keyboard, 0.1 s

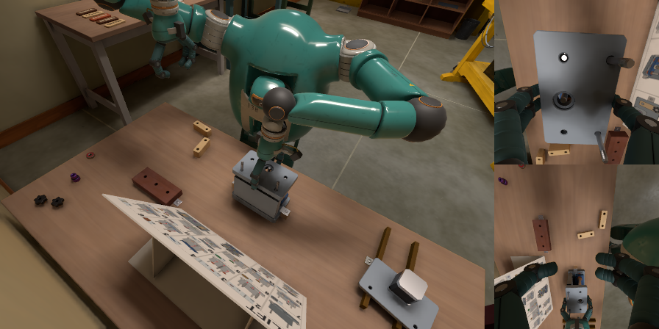R -175 345 627, 0 100 0, 54 0 84, 50, tips 0 -34 131, 12 33 132, -12 33 132. L 83 541 440, -1 100 -1, -57 -1 -82, 94, tips 0 56 145, 12 -55 147, -12 -55 146. Base. Camera 682, 4 75 66, 100 -6 0

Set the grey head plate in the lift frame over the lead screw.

L> f2 x15
